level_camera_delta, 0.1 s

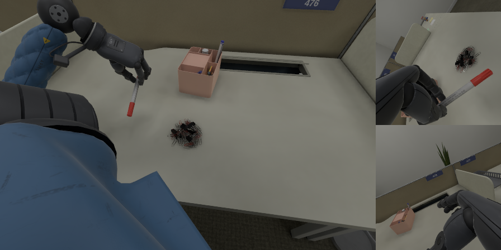R 286 137 83, -64 53 56, 65 -1 76, 96, tips 17 -13 122, 29 106 123, 6 107 125, -18 107 121. L -152 319 445, 7 95 31, -99 4 12, 6, tips 16 -33 124, 24 -56 125, 6 -56 124, -13 -42 56. Camera 452, 0 77 64, 100 0 0

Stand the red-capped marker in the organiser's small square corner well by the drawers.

R500500500500500500500 L526461537520502495494t502486496i499509497m500506498r500500500
